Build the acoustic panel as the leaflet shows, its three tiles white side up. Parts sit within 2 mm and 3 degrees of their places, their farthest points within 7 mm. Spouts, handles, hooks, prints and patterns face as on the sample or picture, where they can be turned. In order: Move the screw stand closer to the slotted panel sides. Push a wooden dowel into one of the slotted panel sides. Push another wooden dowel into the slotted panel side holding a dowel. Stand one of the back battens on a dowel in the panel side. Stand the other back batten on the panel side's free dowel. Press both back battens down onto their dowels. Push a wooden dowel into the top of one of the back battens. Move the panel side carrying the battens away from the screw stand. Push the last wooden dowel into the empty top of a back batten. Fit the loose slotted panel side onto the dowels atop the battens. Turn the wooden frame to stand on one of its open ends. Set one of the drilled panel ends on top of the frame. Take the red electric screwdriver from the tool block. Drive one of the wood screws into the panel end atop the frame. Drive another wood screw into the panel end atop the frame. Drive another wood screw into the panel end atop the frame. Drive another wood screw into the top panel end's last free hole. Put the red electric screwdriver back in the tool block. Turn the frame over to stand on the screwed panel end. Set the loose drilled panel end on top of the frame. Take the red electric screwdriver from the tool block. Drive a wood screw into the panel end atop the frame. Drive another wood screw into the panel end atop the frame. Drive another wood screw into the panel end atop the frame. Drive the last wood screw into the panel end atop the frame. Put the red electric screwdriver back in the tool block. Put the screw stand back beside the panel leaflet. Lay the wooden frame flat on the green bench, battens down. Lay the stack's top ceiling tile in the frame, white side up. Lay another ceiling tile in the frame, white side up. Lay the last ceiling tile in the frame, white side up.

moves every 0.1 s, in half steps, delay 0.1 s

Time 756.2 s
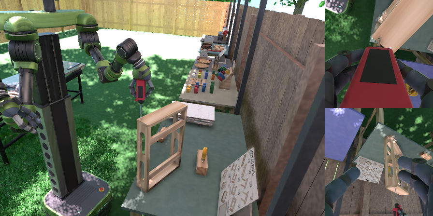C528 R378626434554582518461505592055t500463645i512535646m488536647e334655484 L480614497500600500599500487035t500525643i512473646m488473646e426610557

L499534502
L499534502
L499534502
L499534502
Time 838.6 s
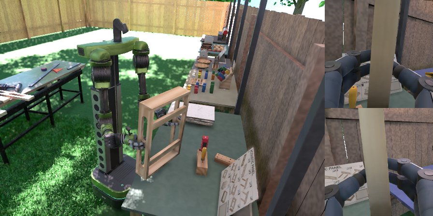C528 R487686495576484437436500423012t500486643i512515645m488515645e406719595 L538685557576483437436500423012t500514644i512485645m488485646e471718682

R549494574525486534500 L522496600527484535500
R560502592525484534500 L530502616526484537500
R564506602525486534500 L534510628524484536500
R567510610523486533500 L538514634523486533500
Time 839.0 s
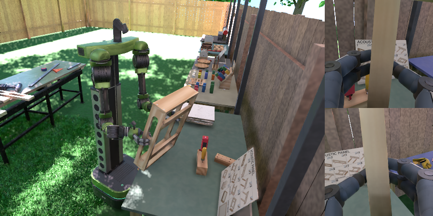C528 R494686504581503442441500419012t500486643i512515645m488515645e408719596 L541686570581503442442500419012t500514644i512486645m488485646e469719688

R566514614521486533500 L539518637523486533500
R565518615519486532500 L539520637521488533500
R565520615520488530500 L539522635519488532500
R565522615518488529500 L539524635518488529500
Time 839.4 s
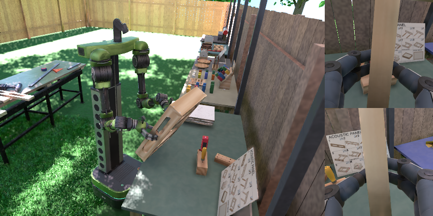C528 R505690521582524449447500415012t500486643i512515645m488515645e409720598 L547690590583524449447500415012t500515644i512486645m488486646e467720695

R567524616516488528500 L539526635516488528500
R567526616516488528500 L540528633516488528500
R565528615515488528500 L540530633515490528500
R565532615515488528500t500536476m500468482 L539532631514490529500
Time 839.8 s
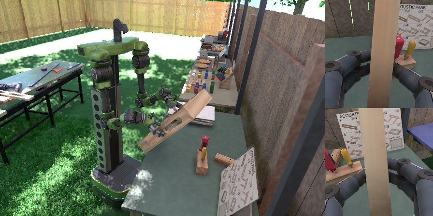C528 R515695539580541456452500412012t500486643i512515645m488515645e412719599 L554695610580541457453500412012t500515644i512486645m488486646e465721699

R565534615515488528500 L539534631514490529500
R566536614514490529500 L539536631514488529500
R566540614514488529500 L538540628514488529500
R566542612514488529500 L538542628514488529500
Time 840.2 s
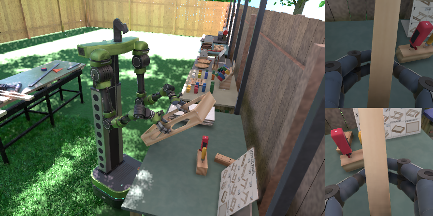C528 R526701556575556464457500410012t500485643i512515645m488515645e418719600 L560701629575556465458500409012t500515644i512486645m488486646e465721701

R565546609516488530500 L537546626515490532500
R565550609515488532500 L536550623515490532500
R564554607514488534500 L535554620514488534500
R563560604513488536500 L533560620513488536500
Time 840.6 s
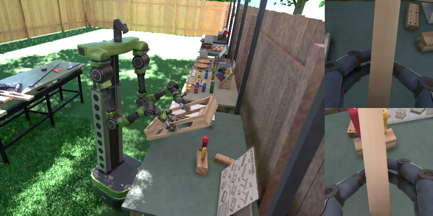C528 R536709573566570473462500407012t500486643i512515645m488515645e426717600 L566709648566570473463500407012t500515644i512486645m488486646e469720701

R564564598513486536500 L529564614513486538500
R562570591514486538500 L525570608514486538500
R558576580514486540500 L519576595514486540500
R552580567514486540500 L514578581514486540500
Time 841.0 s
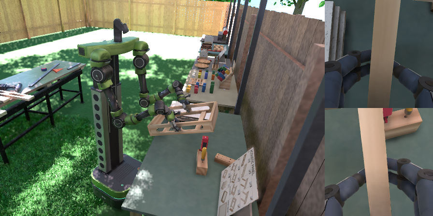C528 R545720588553583482469500405012t500485643i512515645m488515645e438713601 L570720665553583483469500405012t500515644i512486645m488486646e474720701

R545584549512486539500 L506584563511486541500
R533590531511486537500 L500588543511488537500
R522598515510490528500 L496598526507490529500
R510610506506494518500 L493608512
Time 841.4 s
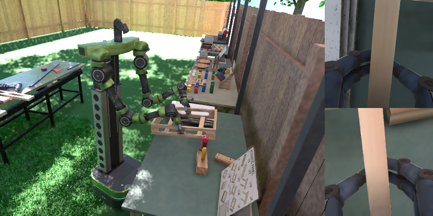C528 R552734596535593490475499403012t500485643i512515645m488515645e448708601 L572734675535593491476500403012t500515644i512486646m488486646e478719702

R502612501 L493610506t500464476i500532482
R497604497 L493602501
R495588496 L493586501500500500500
R495568496 L494566500
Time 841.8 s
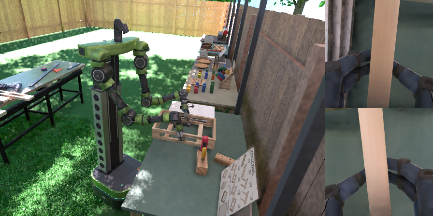C528 R554751597530595493477499403012t500485643i512515645m488515645e448708601 L572751676530595493478500402012t500515644i512486645m488486646e474720702

R495550496 L496550500
R495536496 L496536500
R495528496 L496526498
R495522496 L496520498
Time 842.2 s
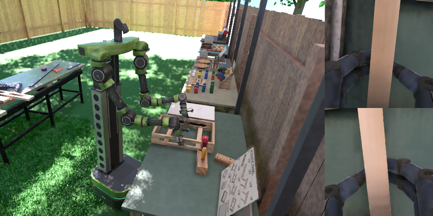C528 R553760597530595492477499403012t500485643i512515645m488515645e447708601 L571760676530595493478500402012t500515644i512486646m488486646e473720702

R498516495 L496514498
hold
Rt500536477i500469483m500468481
hold
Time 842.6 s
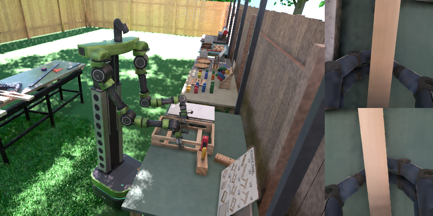C528 R553763597530595492477499403012t500485643i512515645m488515645e447708601 L571763676530595493478500402012t500515644i512486645m488486646e472720702

hold
R495494496
hold
R495496496 L496496498
R498500495 L496498498
hold
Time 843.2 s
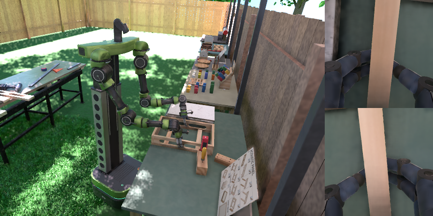C528 R553763597530595493477500403012t500485644i512514645m488514645e447708601 L571763676530595493478500402012t500515644i512486645m488486646e472720702

hold
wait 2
R498500495 L496500498
R498504495 L496502498
L496504498
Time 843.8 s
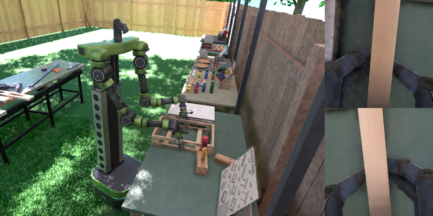C528 R553763597530595493477500403012t500485644i512514645m488514645e448708601 L571763676530595493478500402012t500515644i512486645m488486646e472720702

hold
hold
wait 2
R499504497t500520491i500483493m500482492 L497504501t500480490i500517492m500518492
R498502499t500501500i500499500m500499500 L497500501t500501500i500501500m500501500
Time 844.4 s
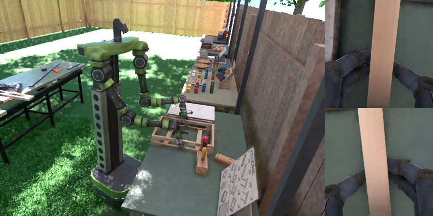C528 R553764597530595493477500403012t500485644i512515645m488515645e448708601 L571764676531595493478500402012t500515644i512486645m488486646e472720702

R500500500t500499500i500501500m500501500 L497498503t500501500i500499500m500499500
R500498500t500498500i500502500m500502500 L497496501500500500500t500502500i500497500m500497500
Rt500497500i500503500m500503500 Lt500502500i500496500m500496500
Rt500492500i500508500m500509500 L497498501t500507500i500491500m500490500
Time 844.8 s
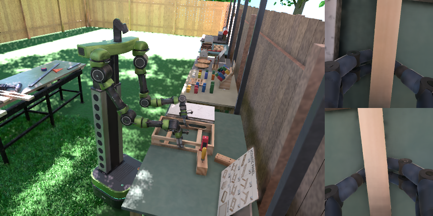C528 R554764597530595493477500403018t500482644i512517646m488518646e448708601 L571763677530595493478500402019t500519644i512483646m488483646e472720702

R497498501t500488501i500512501m500512501 Lt500513501i500489501m500488501
Ri500509501m500509501 Lt500511501i500490501
Lt500505501
Ri500502500m500502500
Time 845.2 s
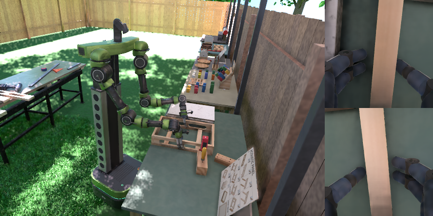C528 R554764597530595493477500403041t500470645i512528647m488528647e448708601 L571763677530595493478500402041t500530645i512472647m488472647e472720702

hold
Ri500501500
hold
hold
R496498498 L496496498
R494498498 L495496496
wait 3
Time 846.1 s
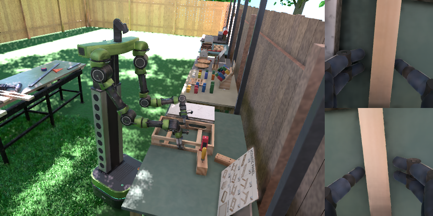C528 R553763597530595493477500403041t500470645i512528647m488529647e448708601 L571763676530595493478500402041t500530646i512472647m488472647e472720702

R498498499
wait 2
R491478501 L490478502
R484456502 L483456504
R474428505 L476428505
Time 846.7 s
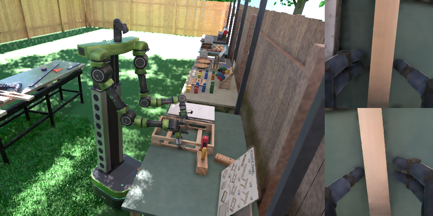C528 R553760597530595493477500403041t500470645i512528647m488529647e447709601 L570760677531595493478500402041t500530646i512472647m488472647e471720702

R469410507 L469410507
R466400508 L467400506
R466398508 L465398507
R469410507 L470410505
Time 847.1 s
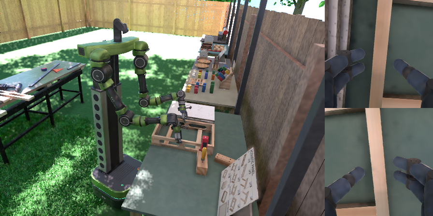C528 R549748598531595493477500403041t500470645i512528647m488529647e444710602 L566747677531595493478500402041t500530646i512471647m488472647e470720703

R474430505 L474428505
R481454503 L483454504
L488474502
hold
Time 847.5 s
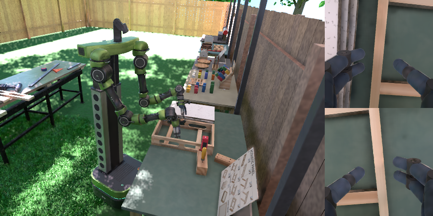C528 R546739599530595493477500403041t500470645i512528647m488529647e443711602 L563739678531595493478500402041t500530646i512471647m488472647e471720703

hold
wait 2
R498496499 L498496499
R498488499e503488499 L498488499e503488499
R498474499e503474499 L498474499e503474499
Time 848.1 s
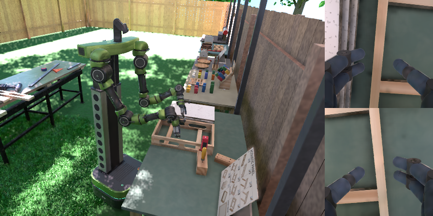C528 R545738599530595493477500403041t500470645i512528647m488529647e443710602 L563738678530595493478500402041t500530646i512471647m488472647e471720703

R498458499e502458501 L498458499e502458501
R497442501e503446499 L497442501e503448499
R497430501e504440500 L497430501e506442500
R497430501e504438500 L497428501e506440500
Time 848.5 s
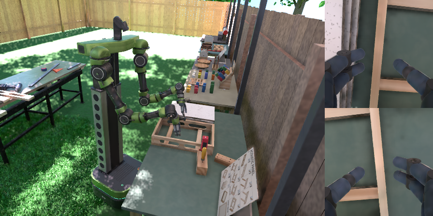C528 R546732599530595493477500403041t500470645i512528647m488529647e444704602 L563732678530595493478500402041t500530646i512471647m488472647e471713703

R498434499e503438499 L498432499e504440500
R498438499e503438499 L498436499e503440499
R496438498e503438499 L498438499e503440499
R496438498e503440499 L498438499e502440501
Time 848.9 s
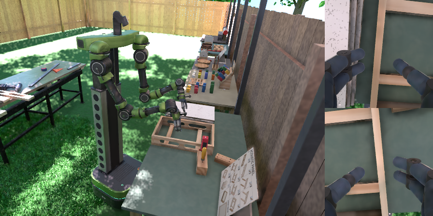C528 R546722599530595493477500403041t500470645i512528647m488529647e444694602 L563722678530595493478500402041t500530646i512471647m488472647e472704703

R496438498e503440499 L498438499e503440499
R497438501e503440499 L497438501e503440499
R497438501e502440501 L497438501e502440501
R497440501e502440501 L496440500e500440500
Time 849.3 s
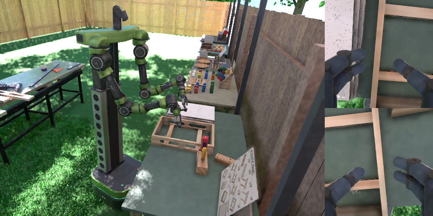C528 R546713599530595493477500403041t500470645i512528647m488529647e444685602 L563713678530595493478500402041t500530646i512471647m488472647e472695703

R498440499e500440500 L496440498e500440500
R496440498e503440499 L496440498e500440500
R496440498e501440498 L498440499e502440501
R496442498e500440500 L498442499e500440500
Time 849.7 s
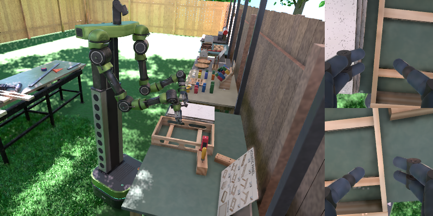C528 R546704599530595493477500403041t500470645i512528647m488529647e444676602 L563704678530595493478500402041t500530646i512471647m488472647e472686703

R497450501e500440500 L498448499e498440499
R497462501e498450499 L497460501e496450500
R497476501
L496488500
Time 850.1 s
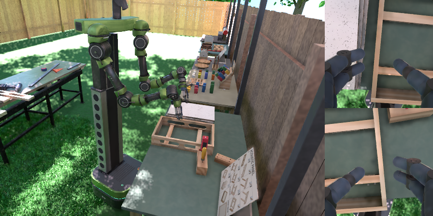C528 R546697599530595493477500403041t500470645i512528647m488529647e443669602 L563696678531595493478500402041t500530646i512471647m488472647e471678703

hold
hold
hold
B500501501
B500506506
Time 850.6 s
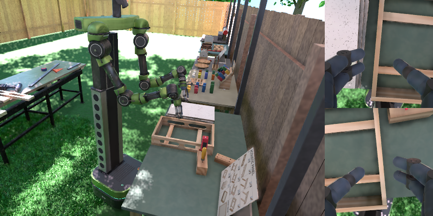C528 R546696599530595493477500403041t500470645i512528647m488529647e444668602 L563696678530595493478500402041t500530646i512471647m488472647e471678703

B500516515
B499529526
B498541536
B497551544
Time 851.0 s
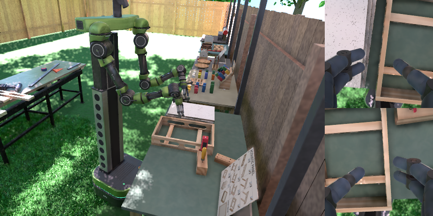C528 R554696615531595495484501401041t500470645i512529647m488529647e453668613 L566695695531595496485501401041t500530646i512471647m488472647e474678715

B497557550
B497560554
B496560555
B496558553
